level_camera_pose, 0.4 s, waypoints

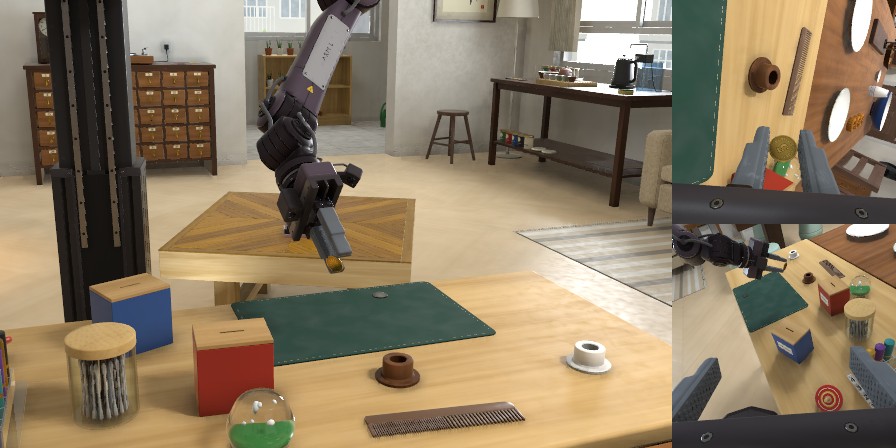R -532 121 879, 90 43 6, -1 16 -99, 110. L 6 290 903, 37 58 -72, 26 -81 -52, 24. Base. Camera 419, 0 26 96, 100 -1 0
R367530470590543506499516401110 L502573476537558428526419448024 B500500500

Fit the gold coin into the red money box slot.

L488571461527571434579445473018
